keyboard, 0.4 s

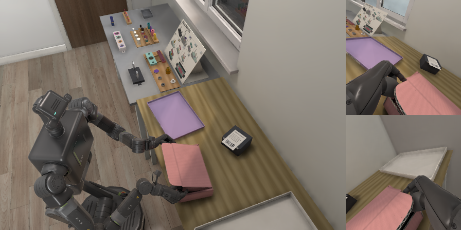R 31 1299 607, 65 54 53, 63 0 -78, 0, tips 15 40 124, 16 57 125, 7 45 63, -10 43 56, -22 42 51. L -20 1297 868, 81 54 -23, -28 0 -96, 0, tips 16 -39 124, 16 -55 125, 6 -45 63, -10 -43 56, -22 -42 51. Base. Camera 2304, -2 76 65, 100 2 0

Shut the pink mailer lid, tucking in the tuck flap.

R> a3 f15 s1 L> a4 f16
